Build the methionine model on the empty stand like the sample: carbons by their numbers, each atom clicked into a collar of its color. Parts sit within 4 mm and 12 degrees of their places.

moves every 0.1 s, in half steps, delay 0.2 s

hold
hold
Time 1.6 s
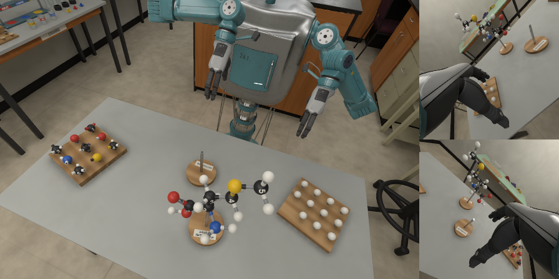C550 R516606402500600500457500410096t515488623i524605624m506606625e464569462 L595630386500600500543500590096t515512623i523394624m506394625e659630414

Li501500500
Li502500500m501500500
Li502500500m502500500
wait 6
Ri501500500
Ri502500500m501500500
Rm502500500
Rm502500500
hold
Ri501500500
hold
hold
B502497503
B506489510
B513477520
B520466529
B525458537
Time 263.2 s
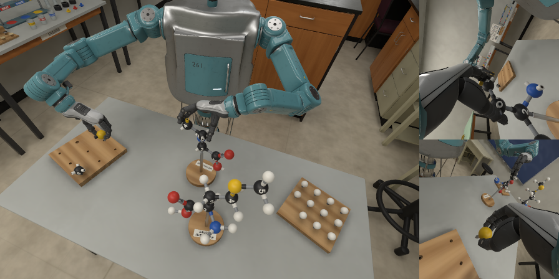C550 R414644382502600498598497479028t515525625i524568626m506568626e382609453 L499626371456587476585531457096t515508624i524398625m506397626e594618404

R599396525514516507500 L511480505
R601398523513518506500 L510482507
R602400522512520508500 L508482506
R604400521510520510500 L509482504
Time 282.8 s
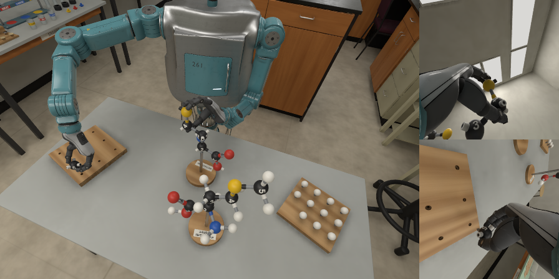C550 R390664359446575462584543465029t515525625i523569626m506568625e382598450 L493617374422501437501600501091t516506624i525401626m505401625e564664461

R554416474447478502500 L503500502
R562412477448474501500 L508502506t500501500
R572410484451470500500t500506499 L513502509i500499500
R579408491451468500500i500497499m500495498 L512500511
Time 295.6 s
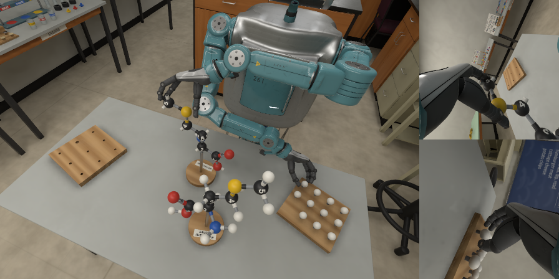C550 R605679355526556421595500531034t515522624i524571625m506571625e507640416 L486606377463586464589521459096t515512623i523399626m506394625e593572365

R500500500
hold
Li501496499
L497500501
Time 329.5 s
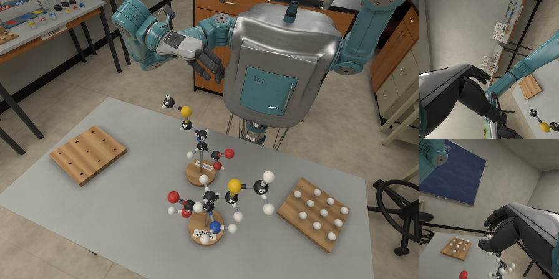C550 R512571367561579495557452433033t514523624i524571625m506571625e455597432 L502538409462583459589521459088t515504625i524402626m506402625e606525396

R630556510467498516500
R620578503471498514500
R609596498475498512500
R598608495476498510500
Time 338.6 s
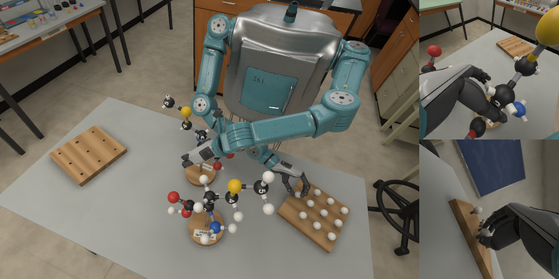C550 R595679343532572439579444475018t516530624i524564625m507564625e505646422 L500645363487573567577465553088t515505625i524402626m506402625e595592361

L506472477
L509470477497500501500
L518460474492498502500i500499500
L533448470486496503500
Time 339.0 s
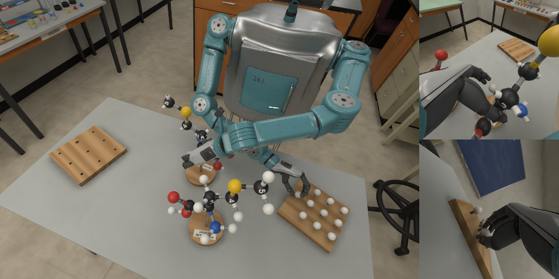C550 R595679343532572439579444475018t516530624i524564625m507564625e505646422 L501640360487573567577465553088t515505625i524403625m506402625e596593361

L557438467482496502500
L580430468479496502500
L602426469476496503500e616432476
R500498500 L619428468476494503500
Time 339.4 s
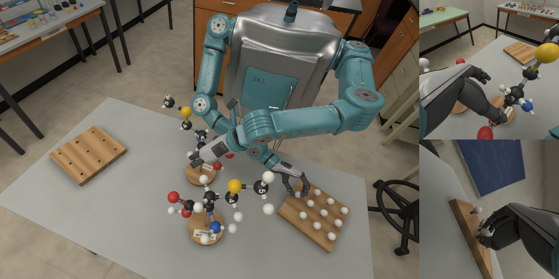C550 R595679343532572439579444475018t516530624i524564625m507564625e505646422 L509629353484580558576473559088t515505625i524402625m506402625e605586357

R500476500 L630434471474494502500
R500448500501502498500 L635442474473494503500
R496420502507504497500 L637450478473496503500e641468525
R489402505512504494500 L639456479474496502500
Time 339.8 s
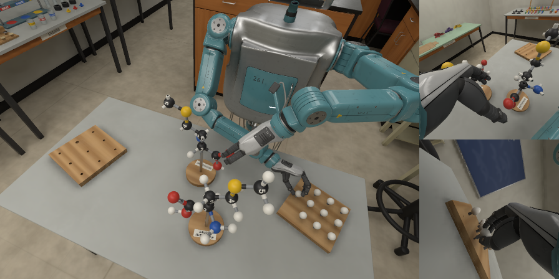C550 R595675343532572439579444475018t516530624i524564625m507564625e505645422 L534615346479589541574487566088t515505625i524402625m506402625e631574354

R479382505516506491500 L641464479473494501500
R471368507518508491500 L644472478472494502500
R463362508521508490500 L647480480472494502500
R454362510522508489500 L646486482472494502500
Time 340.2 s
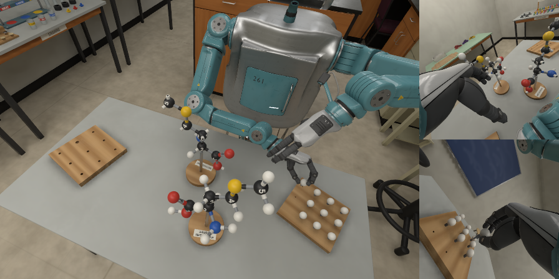C550 R592654344533576444575443466018t516530624i524564625m507564625e499641419 L563607341475594521571503570088t515505625i524402625m506402625e660570361

R447364510522508489500e454430471 L646496482472494502500
R440366509524508487500 L646504482472494502500
R433370509525510488500 L642514484470494501500
R425376509526510487500t500508498 L633522487470494501500
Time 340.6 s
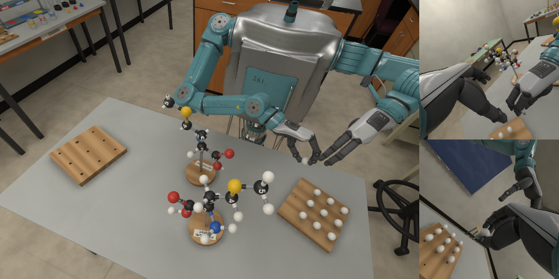C550 R582625346536581455568444453018t516530624i524564625m507563625e491629413 L593604336471596500567520571088t515505625i524402625m506402625e687578377

R418380509527512485500 L606524491472494502500
R411384509529512486500 L577524495474494502500e530542587
R402390508532512486500 L541516497484494501500e515530549
R395400508534512482500 L513506499494498501500
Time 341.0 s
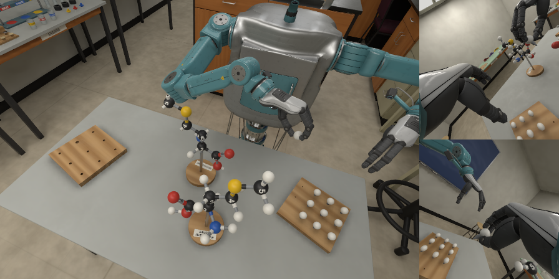C550 R566599349542585468558448437018t516530624i524564625m507564625e481614410 L618608333470593478563537568088t515505625i524402625m506402625e702589401

R385412508537514482500 L501502498
R375426508540516481500
R366446507541516480500 L500500500
R360468505544516479500
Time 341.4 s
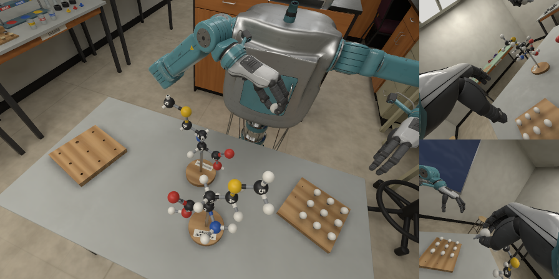C550 R544579352550585485545459420018t516530624i524564625m507564626e472601413 L622610332470591473562540567088t515505625i524402625m506402625e704593407

R354496503545518478500
R355520502545518478500
R362548502544518479500
R370570502545516480500
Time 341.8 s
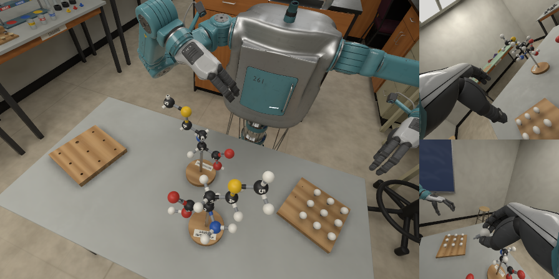C550 R515574354563578504529481406018t516530624i524564625m507564626e464595420 L622610332470591473562540567088t515505625i524402625m506402625e704593407

R381590503543516481500
R392602501540516481500
R406616503539516483500
R418624506537514485500
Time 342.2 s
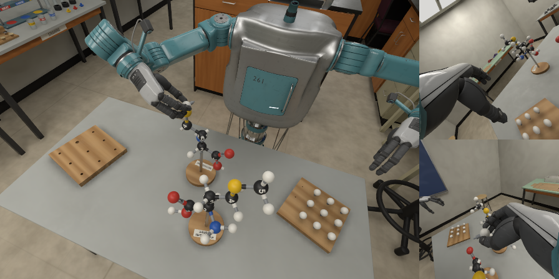C550 R489589355575563518517507402018t516530624i524564625m507564626e458599427 L622610332470591473562540567088t515505625i524402625m506402625e704593407

R436630512536514483500e495532518
R454632517536514483500
R483614525535514485500
R510586531528512488500
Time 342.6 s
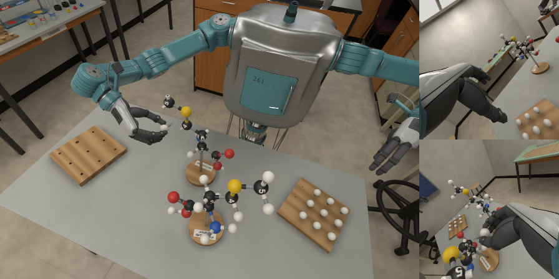C550 R473614357585547524509532406018t516530624i524564625m507564626e457605431 L622610332470591473562540567088t515505625i524402625m506402625e704593407

R527548531517508493500
R532516527511504495500
R525500517
hold
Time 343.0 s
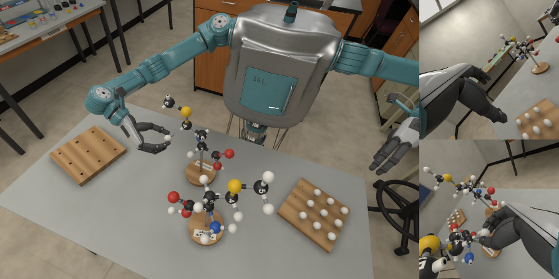C550 R475629364590535525506547412018t516530624i524564625m507564626e456615438 L622610332470591473562540567088t515505625i524402625m506402625e704593407

hold
hold
hold
R502496501494500508500
R504492505490502515500
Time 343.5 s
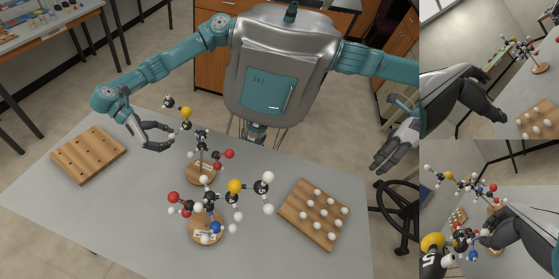C550 R478629365591534525506548413018t516530624i524564625m507564626e455617441 L622610332470591473562540567088t515505625i524402625m506402625e704593407

R504492505
hold
R502498501
R503498502
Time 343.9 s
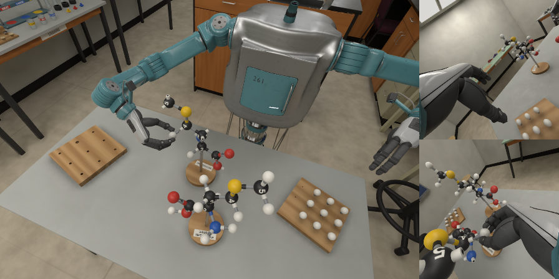C550 R478628366588541523502545411018t516530624i524564625m507564626e454617444 L622610332470591473562540567088t515505625i524402625m506402625e704593407

R507498505
R508498506
R507500505503500495500
R502504501507500490500
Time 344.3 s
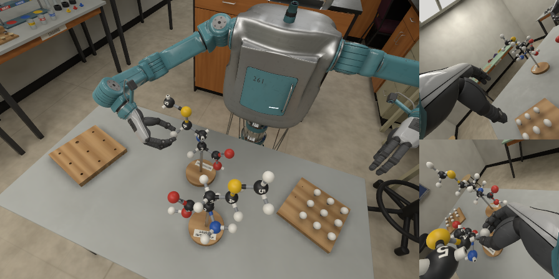C550 R479628366588541523502545411018t516530624i524564625m507564626e454617444 L622610332470591473562540567088t515505625i524402625m506402625e704593407

R500504500506500492500
hold
hold
hold
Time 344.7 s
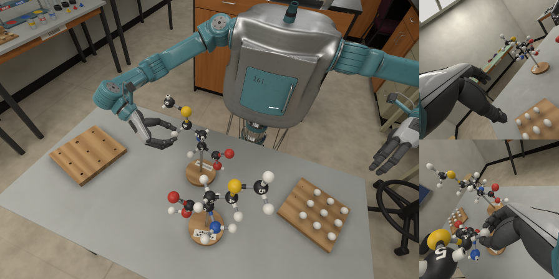C550 R480628367590536524504547412018t516530624i524564625m507564626e454618444 L622610332470591473562540567088t515505625i524402625m506402625e704593407

hold
Rt500504499i500498500m500498499
Rt500501500i500500501m500499500
Rt500499500i500501500m500501500
Rt500498500i500502499m500502500
Rt500498500i500502499m500503500
Rt500497500i500503500m500503500
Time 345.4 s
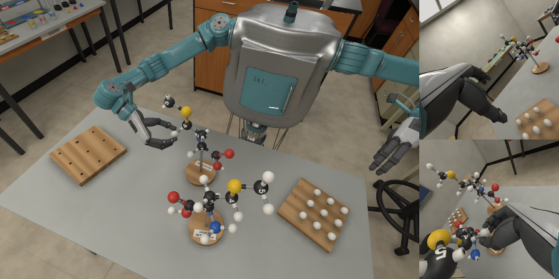C550 R480628367590536524504547412021t516529624i525565626m507565626e454618444 L622610332470591473562540567088t515505625i524402625m506402625e704593407

Rt500495500i500505500m500506500
Rt500495500i499505500
Ri499503500
hold
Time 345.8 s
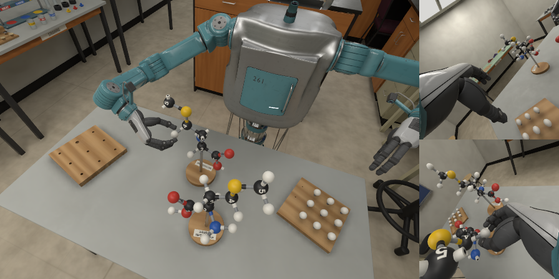C550 R480628367590536524504547412029t516525624i525569625m507570626e454618444 L622610332470591473562540567088t515505625i524402625m506402625e704593407

R494498498
R483492496
R476490493
R473490493t500499500
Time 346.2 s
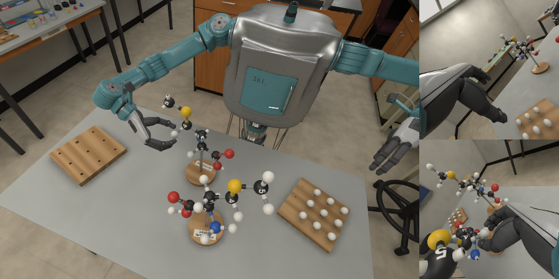C550 R479628366590536524504547412034t516523624i524571625m507572626e454617444 L622610332470591473562540567088t515505625i524402625m506402625e704593407

R470484491496500502500
R465472491492498504500
R466456489487496508500
R476442488481492514500
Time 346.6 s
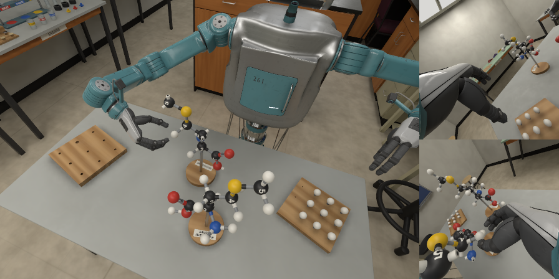C550 R473625365590537523504546411034t515522624i524571625m507572626e454614441 L622610332470591473562540567088t515505625i524402625m506402625e704593407

R498430492475490519500
R529422496468490522500
R562422502463488525500
R590430507459486528500e490498522
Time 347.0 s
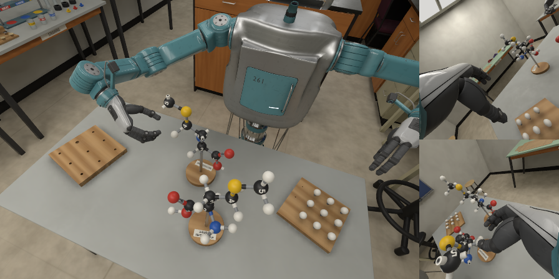C550 R470612363584550522505533406034t515522624i524571625m507572626e454607437 L622610332470591473562540567088t515505625i524402625m506402625e704593407

R611444509460486526500e492502519
R626460512461486524500
R630478512463488525500
R633490512464488524500
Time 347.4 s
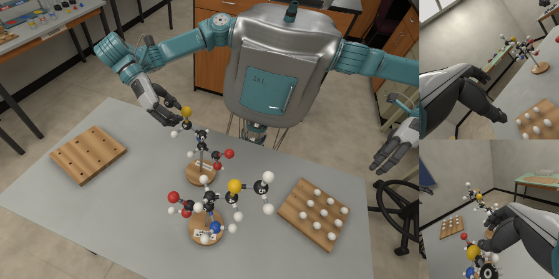C550 R489600363570570512511506401034t515522624i524571625m507572626e452606440 L622610332470591473562540567088t515505625i524402625m506402625e704593407

R633502512465488522500 L488494499506500502500
R633512512466488520500 L468484500519502504500
R630524510467488519500 L436472502530506506500
R628532508469488520500 L399466505539508507500
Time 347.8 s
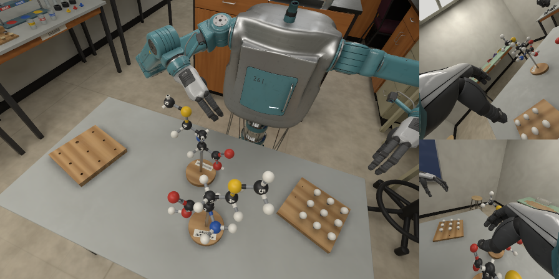C550 R516599365555583497520484403034t515522624i524571625m507572626e454609438 L620609332469592476562538568088t515505625i524402625m506402625e704593406

R625540509470488518500 L375468508543508508500
R622546507470490518500 L364476510540506508500
R619554504472490519500 L360482512538506509500e414444404
R617558503473490518500 L359490514538506509500
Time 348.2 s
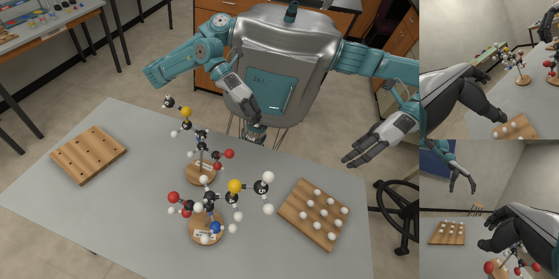C550 R542606366544588482531467411034t515522624i524571625m507572626e461614429 L599603335464593505564521573088t515505625i524402625m506402625e695583387

R614562501473492518500 L359496514538506509500
R611568501473492518500 L358502516538506509500
R608574499473492518500 L358508519536506508500
R603578496474492516500 L360516520533506508500e384498446
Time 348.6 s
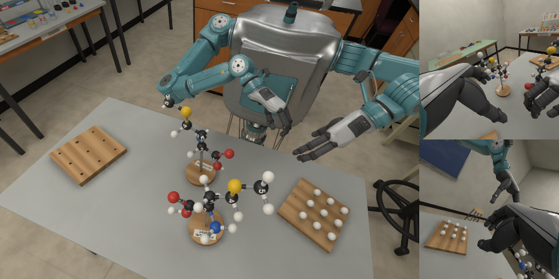C550 R566619366533589468543455421034t515522624i524571625m507572626e475622418 L569601339460586532567504574088t515505625i524402625m506402625e675574368

R599582491474492516500 L360524520533504508500e383510455
R596588488474492516500 L361528521535504509500e377524466
R591594485475492515500 L362536524535506509500e375540474
R587598480477492516500 L364542525535506509500e374548486
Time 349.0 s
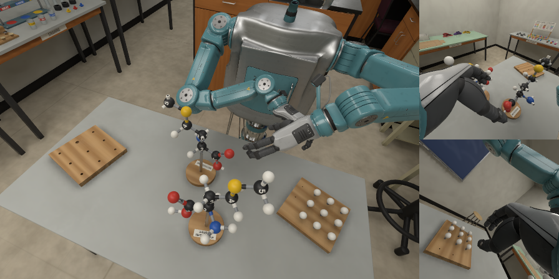C550 R588635365525585453553448433035t515522624i524571625m507572626e493631414 L539603344458573554570488570088t515505625i524402625m506402625e650573356

R579598474477492516500 L367546530535504509500e373560497
R568602472477492516500 L374552534533504508500e374570510
R553596466481494514500 L387554536531504507500e385570522
R537584465485494511500 L407554536527504507500e400562528
